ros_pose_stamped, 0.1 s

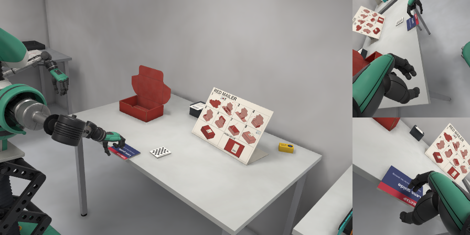R 431 -320 37, 23 -3 -97, 96 -12 23, 58, tips 15 10 125, 23 83 126, 6 83 125, -10 40 66, -21 39 60. L 483 221 179, -1 0 -100, -18 98 0, 26, tips 15 -26 124, 24 -67 125, 6 -67 126, -10 -40 66, -21 -39 60. Base. Camera -466 -1369 858, 73 55 -42, 62 -78 6
right_pose: {position: {x: 0.4313, y: -0.3196, z: 0.0374}, orientation: {x: 0.744, y: 0.657, z: 0.080, w: 0.087}}
right_gripper: {position: 0.0578}
right_thumb: {thumb_x: 0.0152, thumb_y: 0.0101, thumb_z: 0.1245}
right_index: {index_x: 0.0235, index_y: 0.0829, index_z: 0.1257}
right_middle: {middle_x: 0.0064, middle_y: 0.0828, middle_z: 0.1254}
right_ring: {ring_x: -0.0097, ring_y: 0.0401, ring_z: 0.0661}
right_little: {little_x: -0.0214, little_y: 0.0391, little_z: 0.0597}
left_pose: {position: {x: 0.4829, y: 0.2209, z: 0.1789}, orientation: {x: 0.089, y: -0.996, z: -0.001, w: 0.006}}
left_gripper: {position: 0.0257}
left_thumb: {thumb_x: 0.0150, thumb_y: -0.0262, thumb_z: 0.1243}
left_index: {index_x: 0.0239, index_y: -0.0668, index_z: 0.1250}
left_middle: {middle_x: 0.0060, middle_y: -0.0669, middle_z: 0.1256}
left_ring: {ring_x: -0.0100, ring_y: -0.0399, ring_z: 0.0662}
left_little: {little_x: -0.0209, little_y: -0.0394, little_z: 0.0598}
base: {forward: 0.0000, left: 0.0000, turn_left: 0.000}

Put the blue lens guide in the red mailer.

right_pose: {position: {x: 0.4387, y: -0.3222, z: 0.0270}, orientation: {x: 0.734, y: 0.648, z: 0.138, w: 0.152}}
right_gripper: {position: 0.0407}
right_thumb: {thumb_x: 0.0152, thumb_y: 0.0201, thumb_z: 0.1245}
right_index: {index_x: 0.0235, index_y: 0.0729, index_z: 0.1257}
right_middle: {middle_x: 0.0064, middle_y: 0.0778, middle_z: 0.1254}
right_ring: {ring_x: -0.0097, ring_y: 0.0402, ring_z: 0.0660}
right_little: {little_x: -0.0215, little_y: 0.0389, little_z: 0.0604}
left_pose: {position: {x: 0.4832, y: 0.2208, z: 0.1787}, orientation: {x: 0.089, y: -0.996, z: -0.001, w: 0.006}}
left_gripper: {position: 0.0255}
left_thumb: {thumb_x: 0.0151, thumb_y: -0.0260, thumb_z: 0.1243}
left_index: {index_x: 0.0240, index_y: -0.0663, index_z: 0.1250}
left_middle: {middle_x: 0.0061, middle_y: -0.0665, middle_z: 0.1252}
left_ring: {ring_x: -0.0100, ring_y: -0.0400, ring_z: 0.0666}
left_little: {little_x: -0.0214, little_y: -0.0395, little_z: 0.0589}
base: {forward: -0.0002, left: 0.0000, turn_left: 0.000}
